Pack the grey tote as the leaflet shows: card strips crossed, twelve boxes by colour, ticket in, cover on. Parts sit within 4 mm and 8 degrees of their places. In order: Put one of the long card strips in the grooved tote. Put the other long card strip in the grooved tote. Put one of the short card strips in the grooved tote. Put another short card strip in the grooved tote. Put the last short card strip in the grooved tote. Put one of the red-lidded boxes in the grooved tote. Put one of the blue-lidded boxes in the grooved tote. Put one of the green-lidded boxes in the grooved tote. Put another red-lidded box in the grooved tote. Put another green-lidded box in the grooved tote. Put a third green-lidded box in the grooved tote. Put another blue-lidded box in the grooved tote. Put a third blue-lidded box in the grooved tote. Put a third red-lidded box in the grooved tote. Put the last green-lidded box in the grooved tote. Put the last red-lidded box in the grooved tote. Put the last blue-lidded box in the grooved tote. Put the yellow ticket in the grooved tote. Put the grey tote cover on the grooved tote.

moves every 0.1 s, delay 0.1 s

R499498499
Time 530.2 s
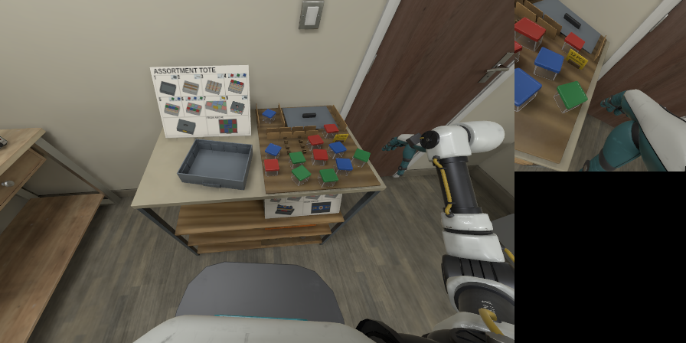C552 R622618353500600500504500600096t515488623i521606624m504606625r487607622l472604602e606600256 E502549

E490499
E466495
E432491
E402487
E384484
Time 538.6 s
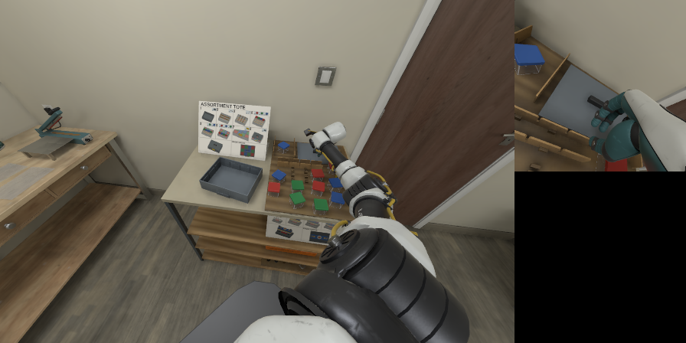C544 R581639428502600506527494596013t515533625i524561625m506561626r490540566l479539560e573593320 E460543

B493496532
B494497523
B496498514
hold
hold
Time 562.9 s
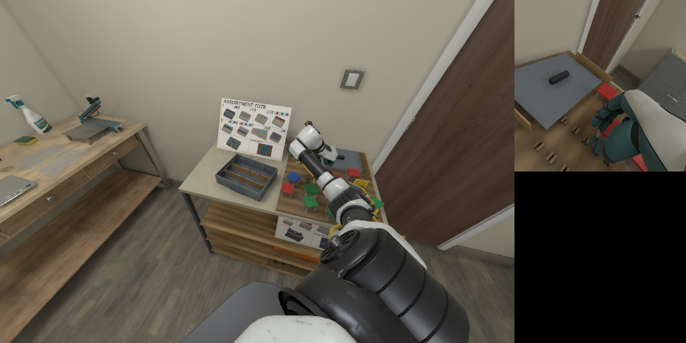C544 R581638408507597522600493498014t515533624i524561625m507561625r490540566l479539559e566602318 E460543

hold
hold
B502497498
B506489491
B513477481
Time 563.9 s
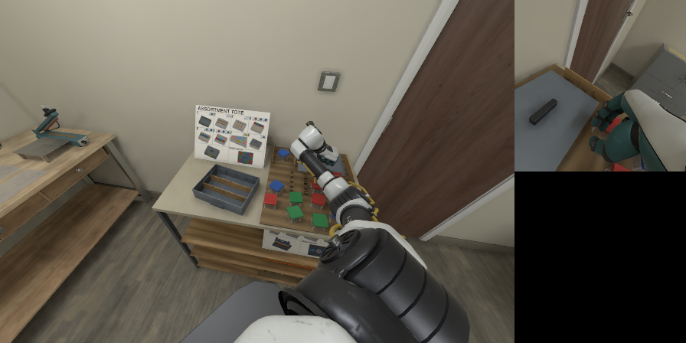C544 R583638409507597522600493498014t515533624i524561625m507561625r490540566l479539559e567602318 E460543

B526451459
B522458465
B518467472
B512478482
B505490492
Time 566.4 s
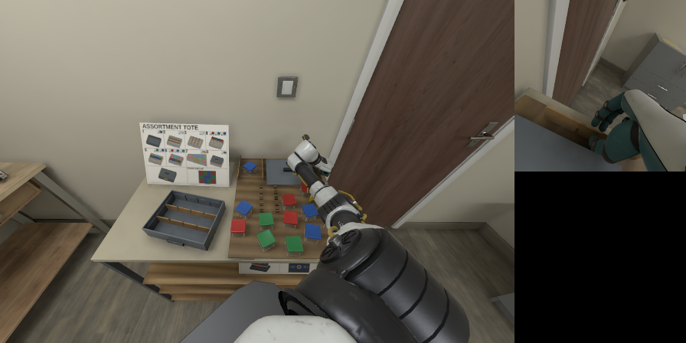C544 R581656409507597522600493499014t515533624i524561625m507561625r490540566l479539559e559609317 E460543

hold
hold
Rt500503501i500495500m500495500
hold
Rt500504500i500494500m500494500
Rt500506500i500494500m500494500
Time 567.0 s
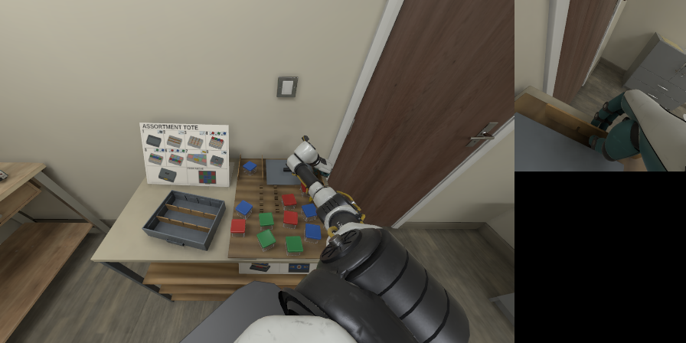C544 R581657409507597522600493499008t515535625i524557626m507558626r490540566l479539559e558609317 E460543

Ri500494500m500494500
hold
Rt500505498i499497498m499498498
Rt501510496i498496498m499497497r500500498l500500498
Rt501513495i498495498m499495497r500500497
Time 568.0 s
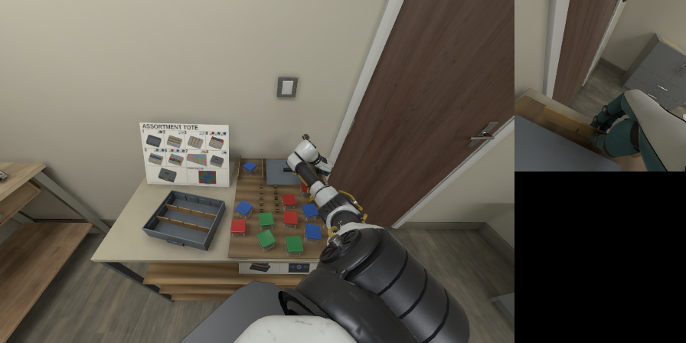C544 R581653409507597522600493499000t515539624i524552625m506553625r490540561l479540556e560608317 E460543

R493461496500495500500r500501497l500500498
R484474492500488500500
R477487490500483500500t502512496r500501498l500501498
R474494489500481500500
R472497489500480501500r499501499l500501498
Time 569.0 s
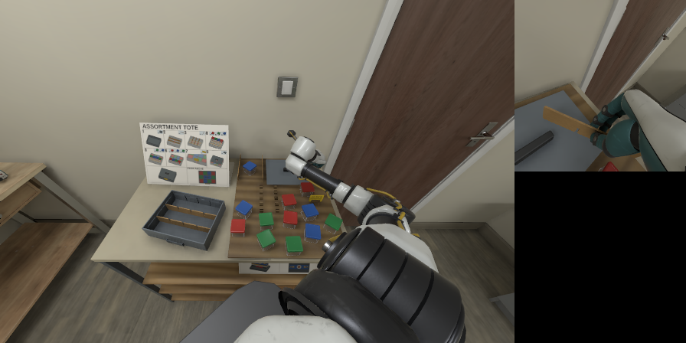C544 R560638401496597523588493548000t515539624i524552625m507553625r490542557l478541551e582598308 E460543

R472498490500480501500
R472498490500481500500
R473499490500481500500
R472499491500481500500
R472498491500480500500
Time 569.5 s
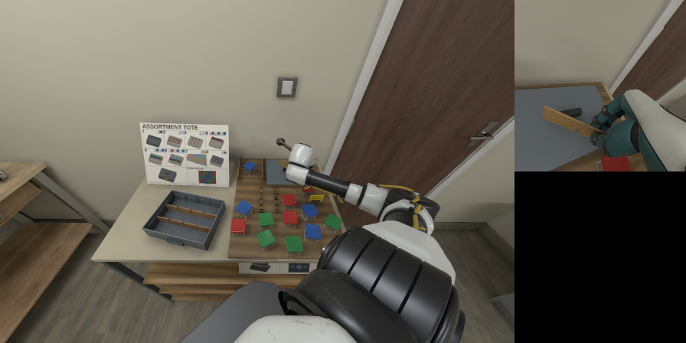C544 R546638396488597520565492575000t515539624i524552625m507553625r490542556l478542551e590589307 E460543

R472498491500481501500
R472498491500481501500
R472499491500480500500
R472499491500480500500
R471499491500480500500
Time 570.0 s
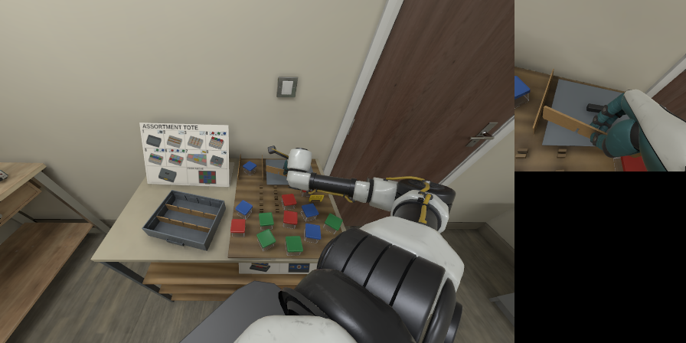C544 R532638391481597515535492594000t515539624i524552625m507553625r490542556l478542551e593582307 E460543

R471499491500481500500
R471499491500481500500
R472499491500481500500
R472499491500480500500
R472499491500480500500
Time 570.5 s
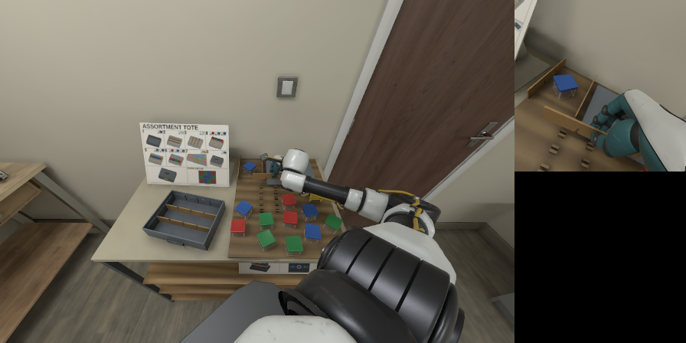C544 R517638386478597507500493600000t515539624i524552625m507553625r490542556l478542551e589593304 E460543

R471499490500481501500
R471499490500481501500
R471499490500480500500
R472499491500480500500
R472499491500480500500
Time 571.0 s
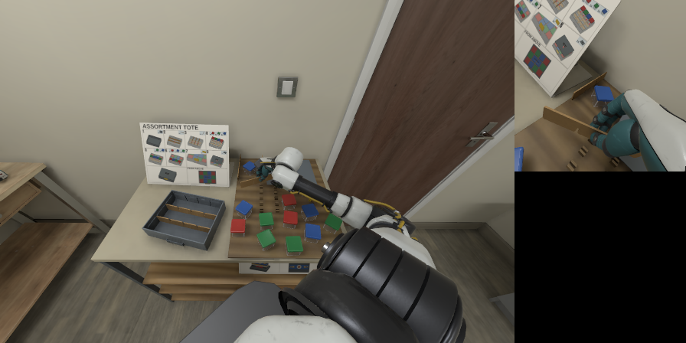C544 R503638381476597499464493593000t515539624i524552625m507553625r490542556l478542551e581605303 E460543

R472498491500481500500
R472498490500481500500
R475498491500483500500
R480499493500487500500
R487498495500491500500
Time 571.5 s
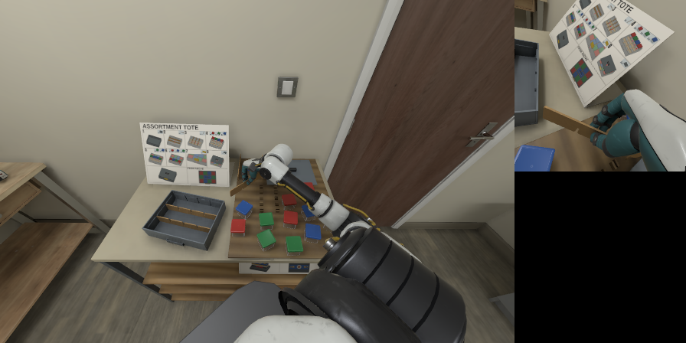C544 R489638376478597491435493575000t515539624i524552625m507553625r490542556l478542551e567615305 E460543

hold
R499498499
hold
hold
B500500503
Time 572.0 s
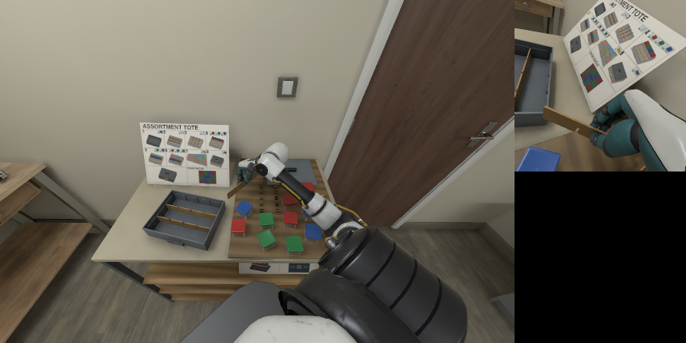C544 R485638375479597489429493570000t515539624i524552625m507553625r490542556l478542551e563616306 E460543

B500500513
B500500528
B499500542
B499500553
B499500562
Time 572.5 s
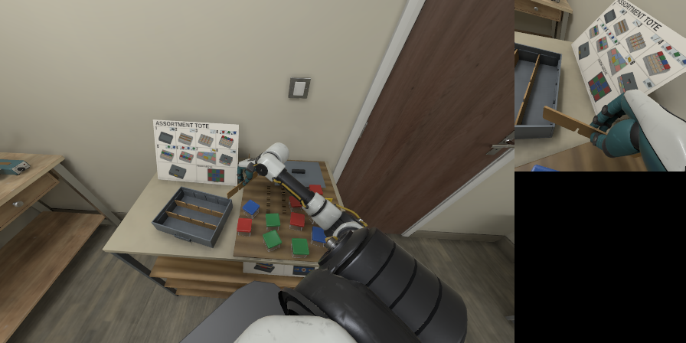C544 R485638375479597489429493570000t515539624i524552625m507553625r490542556l478542551e563616306 E460543

B499500569
B499500573
B499500572
B499500569
B499500563
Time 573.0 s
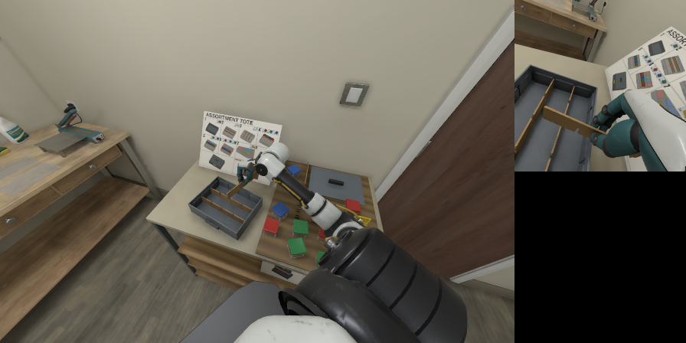C544 R485638375479597489429493570000t515539624i524552625m507553625r490542556l478542551e563616306 E460543

B499500555
B499500543
B500500530
B500500516
hold
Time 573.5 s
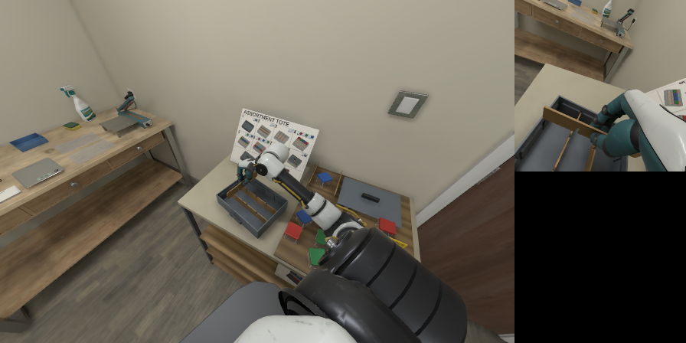C544 R485638375479597489429493570000t515539624i524552625m507553625r490542556l478542551e563616306 E460543

hold
Rt503513496r500501499
hold
hold
R500503500498502501500
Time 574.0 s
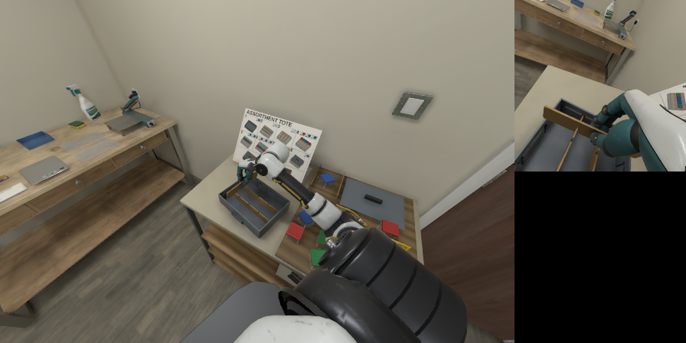C544 R485638375479597489429493570000t516539624i524552625m507553625r490543556l478542551e563616306 E460543

R501507501496504502500
R501511500496503502500
R501512500498502501500
R500510500
R500507500501500499500
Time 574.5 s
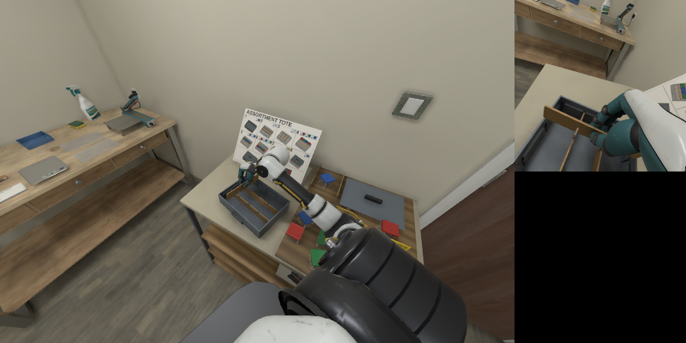C544 R486642375476596485432495573000t516539624i524552626m507553625r490543556l478542551e563617305 E460543

R500505500502500498500
R499504499503500497500
R498504498503500497500
R498506497503500497500
R498510498
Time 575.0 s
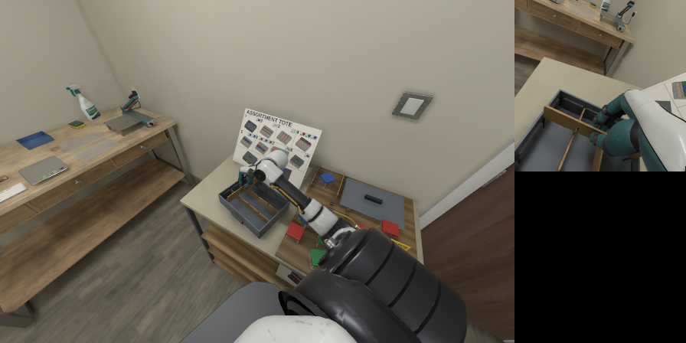C544 R486646376480597488432495573000t516539624i524552626m507553625r490543556l478542551e561620302 E460543

R499513498
R500508499
R500502499
hold
hold
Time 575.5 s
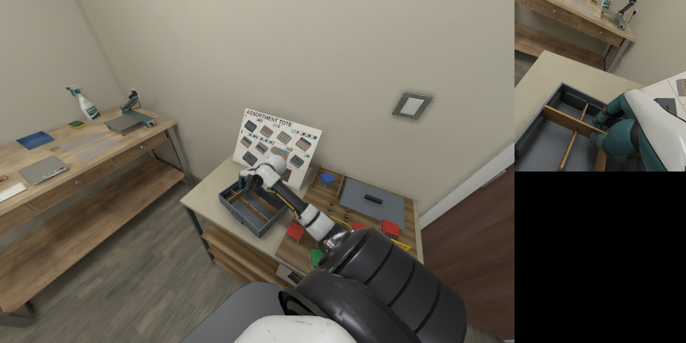C544 R486651376481598490432494573000t516539624i524552626m507553625r490543556l478542551e559622300 E460543

hold
R499499499
hold
hold
R499498499
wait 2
R499503499
R499507499
R500510499501500500500
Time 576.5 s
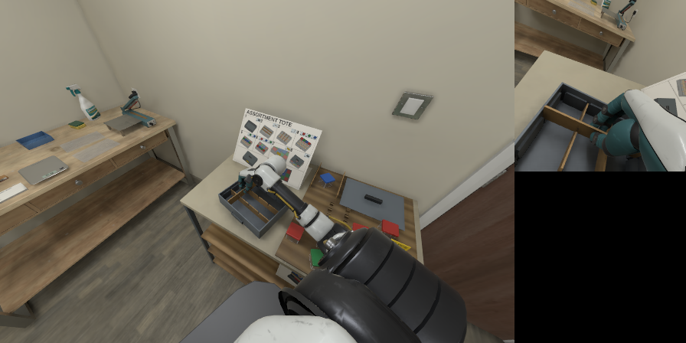C544 R486651376481598490432494573000t516539624i524552626m507553625r490543556l478542551e558623300 E460543

R500509499
R500509499
R499508499
R499504499
hold
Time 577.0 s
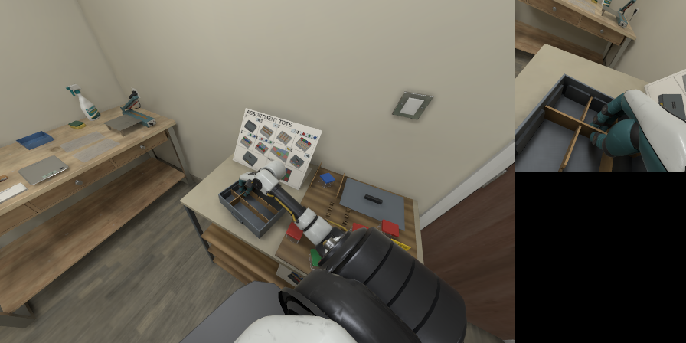C544 R486657375481598490432494573000t516539624i524552626m507553625r490543556l478542551e557624298 E460543

hold
Rt501506498i499497499m500497499
Rt500499500i500499500m500499500
Rt500498500i500502500m500502500
Rt500496500i500504500m500504500
Rt500494499i501511500m500508499r500499502l500499501
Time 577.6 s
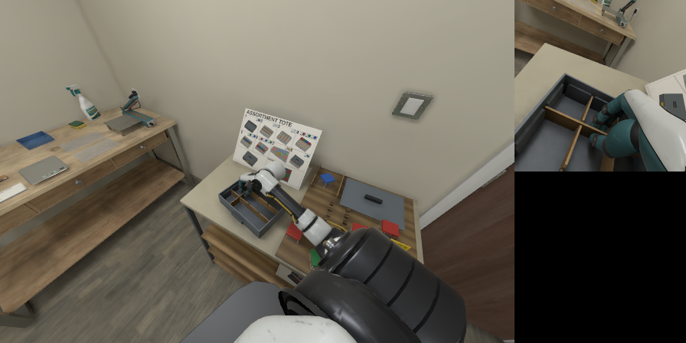C544 R486657375481598491432494573002t515537625i525554626m507555626r490543556l478542551e557624297 E460543

Rt500495500i500507500r500496503l501498505
Rt500498500i499504500m500504500r500499505l500499503
Rr500499503l501498503
R499494499r500501505l501498503
R499486499m499499500
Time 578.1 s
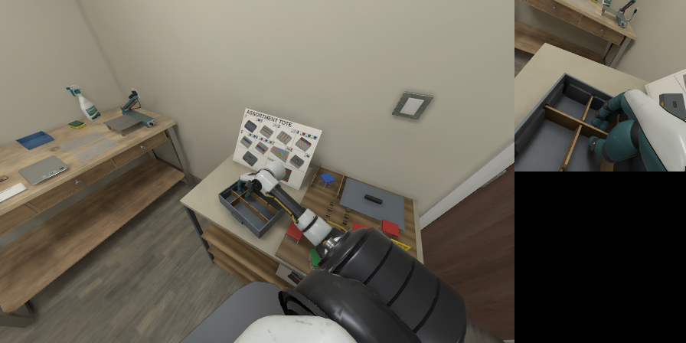C544 R486657375481598490432494573015t515532624i524562626m507562625r490541561l478539555e557624297 E460543

R499475500r500501503
R499466499r500500502l500500502
R500464499
R500469499r500499501
R499479499r500499501l500501501
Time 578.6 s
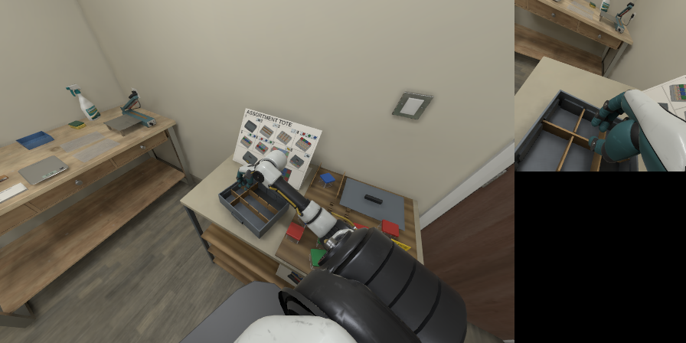C544 R486643376481598491432494573014t516532624i524562626m506561625r490541565l479538559e560621302 E460543

R499489499
hold
hold
R499499499
B499500501
B494499504
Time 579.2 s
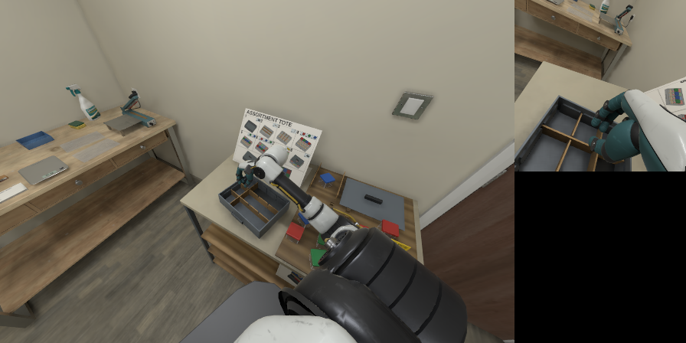C544 R486640375481598490432494573014t516532624i524562626m506561625r490540566l478539560e561619304 E460543

B487498507
B480497511
B474496514
B468495518
B462494521
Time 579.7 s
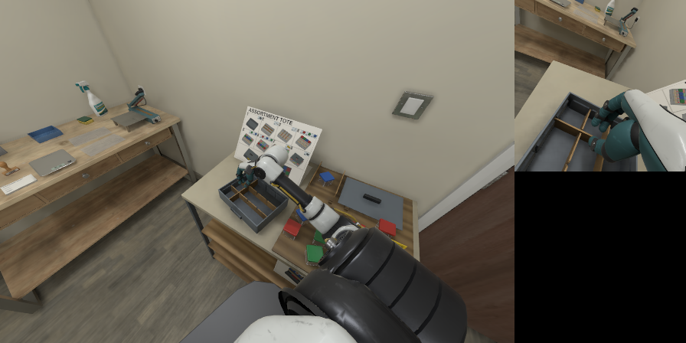C544 R486640375481598490432494573014t516532624i524562626m506561625r490540566l478539560e562618304 E460543

B456493524
B451493527
B447492530
B443490532
B439489534
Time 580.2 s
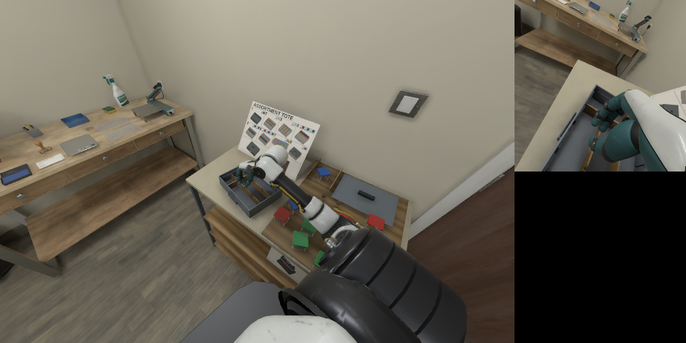C544 R486640375481598491432494573014t516532624i524562626m506561625r490540566l478539560e561618305 E460543

B435489537
B433489538
B430488539
B429488539
B429488540
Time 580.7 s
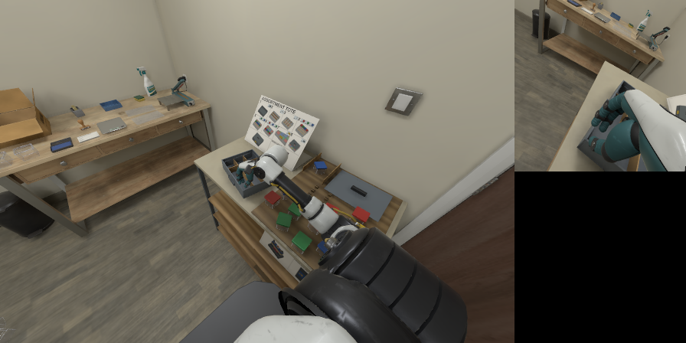C544 R486640376481598491432494573014t516532624i524562626m506561625r490540566l478539560e560618306 E460543

B429488540
B429488540
B431488539
B431488539
B433489537
